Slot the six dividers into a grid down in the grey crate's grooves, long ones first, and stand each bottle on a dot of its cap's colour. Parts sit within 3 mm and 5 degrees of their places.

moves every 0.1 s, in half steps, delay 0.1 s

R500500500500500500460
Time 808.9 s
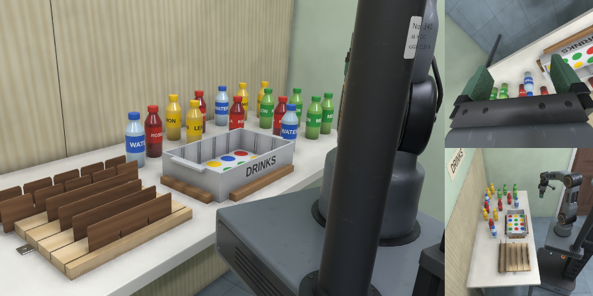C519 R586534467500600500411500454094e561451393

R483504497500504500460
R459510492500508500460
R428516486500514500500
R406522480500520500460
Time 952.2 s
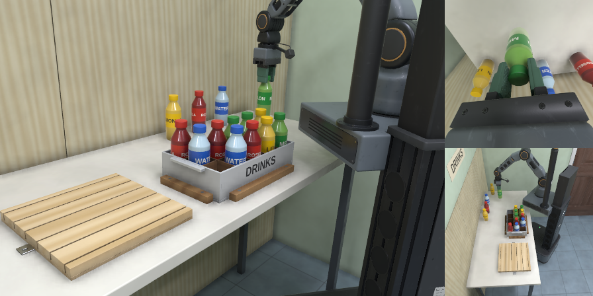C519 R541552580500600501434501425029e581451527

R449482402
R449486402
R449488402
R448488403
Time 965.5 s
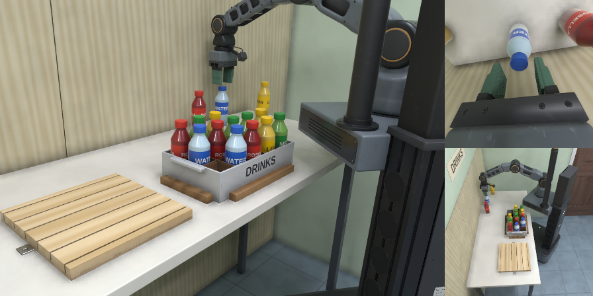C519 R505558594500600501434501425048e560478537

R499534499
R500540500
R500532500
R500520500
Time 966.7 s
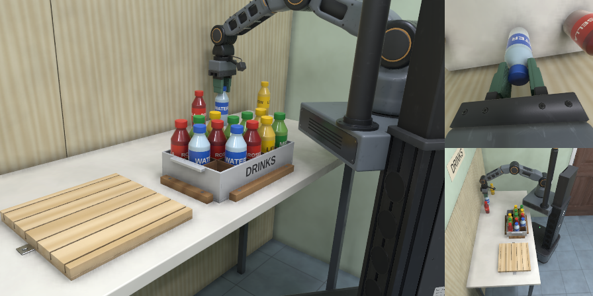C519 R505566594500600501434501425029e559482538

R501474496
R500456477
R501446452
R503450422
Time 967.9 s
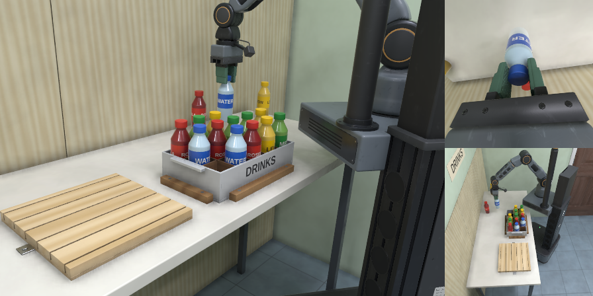C519 R507549547500600501434501425029e567452513

R505482390
R505482390
R502482390
R503484391
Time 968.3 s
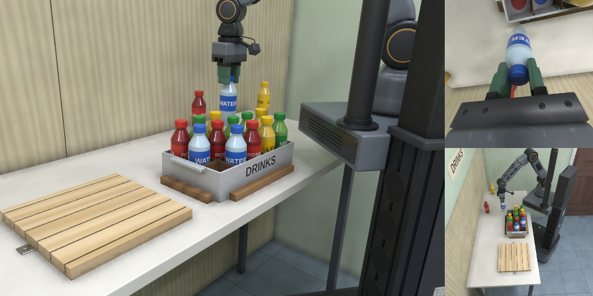C519 R508545523500600501434501425029e571445501

R503488397
R503498419
R499506445
R499506473
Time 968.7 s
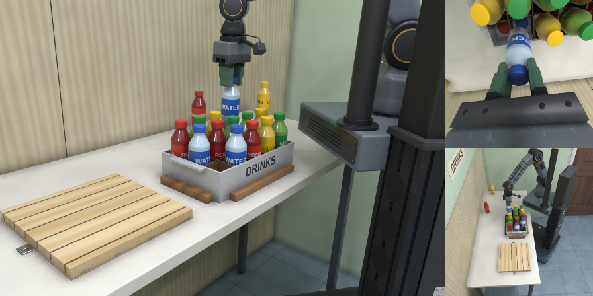C519 R509544504500600501434501425029e575442493

hold
R500500500
hold
R500500500
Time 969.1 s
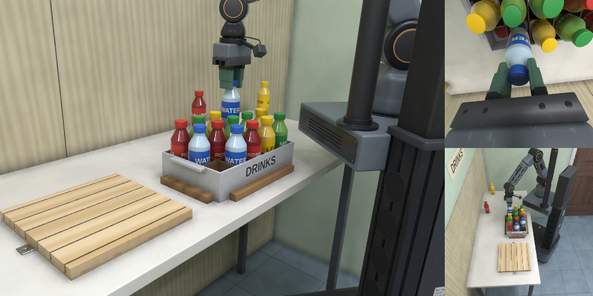C519 R508545502500600501434501425029e574442492

R500512500
R499528501
R499544501
R500554500
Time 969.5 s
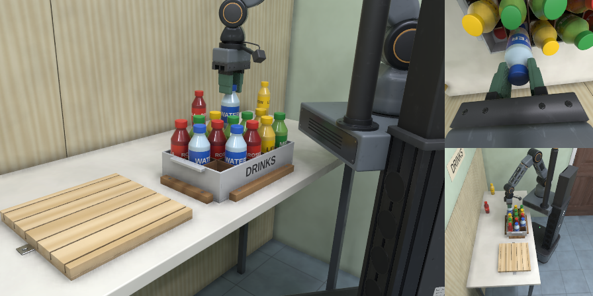C519 R508549502500600501434501425029e572443492

R500558500
R500558500
R500548500
R500532500500500500511
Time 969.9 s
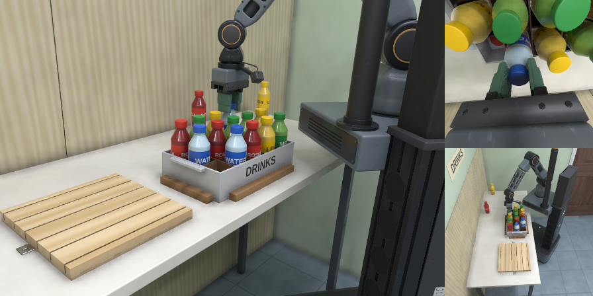C519 R508562502500600501434501424029e565448493

R500512500
hold
hold
hold
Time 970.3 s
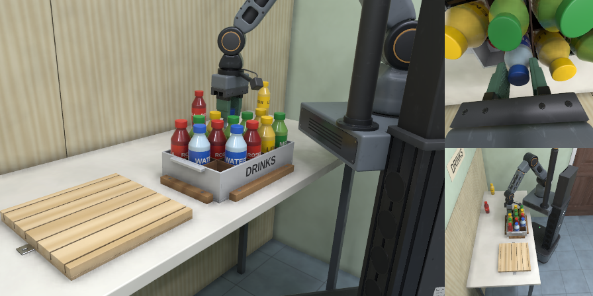C519 R508564502500600501434501424039e563450493

R503500500
hold
R500500500
hold
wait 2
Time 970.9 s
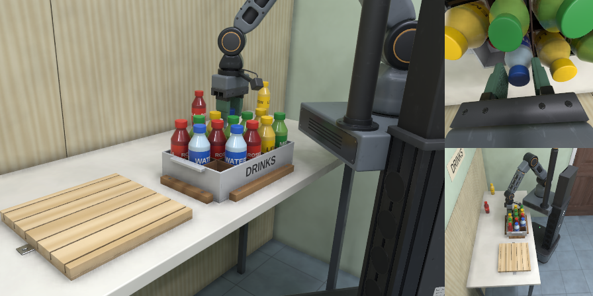C519 R508564502500600501434501424040e563450493

R500470500500500500508
R499444504
R494444523
R485462548
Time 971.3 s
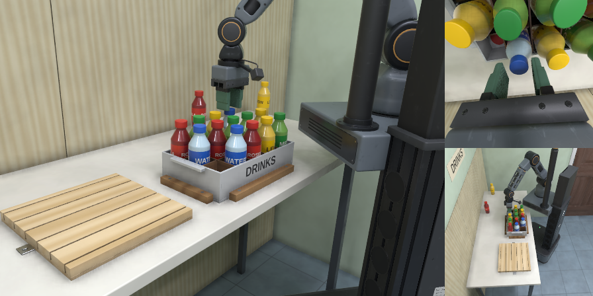C519 R508557502500600501434500424041e566447493

R473482576
R467494596
R464502604
R462504607
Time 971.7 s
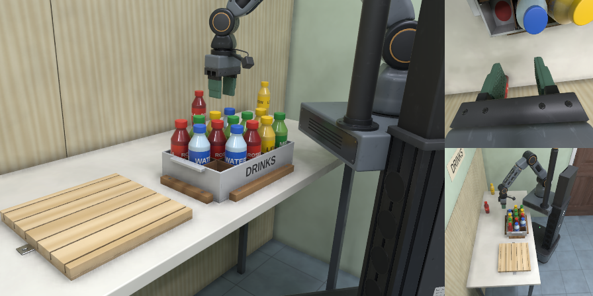C519 R502553519500600500434500425048e565448499

R464504604
R464504604
R464504604
R464506604
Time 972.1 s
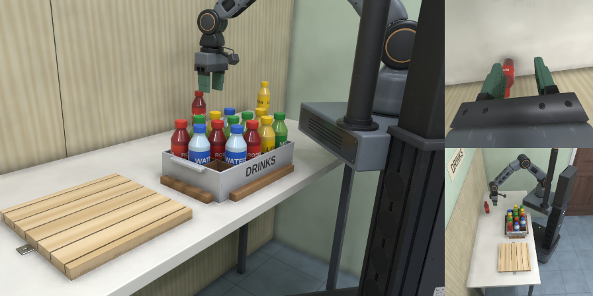C519 R494554542500600500434500425048e559457510

R464506604
R466508597
R472512577
R481514552
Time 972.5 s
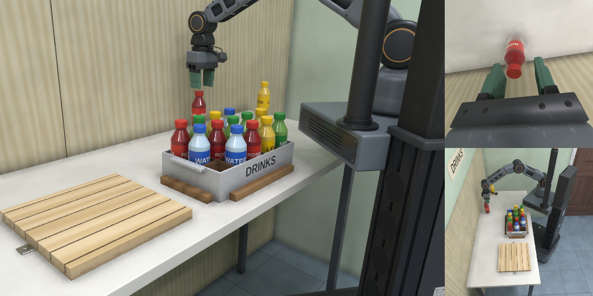C519 R487556563501600500434501425048e553470521

R491510525
R497504508
hold
hold
R500516500500500500494
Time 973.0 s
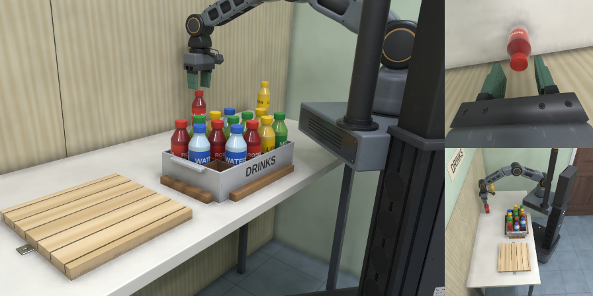C519 R485558568500600501434501425048e551477525

R500532500
R500538500
R500534500
R500520500
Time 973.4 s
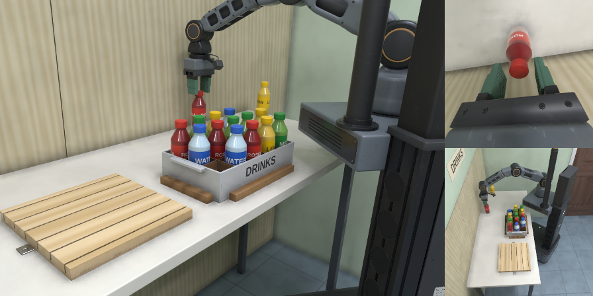C519 R485563568500600501434501425048e550479525

hold
R500500500
R500500500501500501460
R500500500501500501460
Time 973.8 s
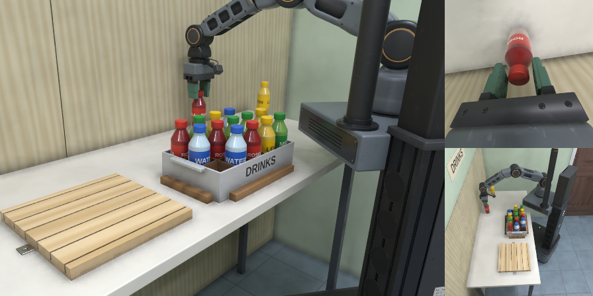C519 R485566568500600501434501425042e550481526

R500500500500500500467
hold
R500498500
R501488499
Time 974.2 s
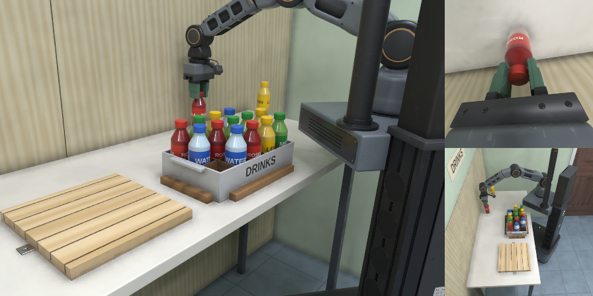C519 R485566568500600501434501425029e550481526

R503474497
R512456480
R523444461
R536446437
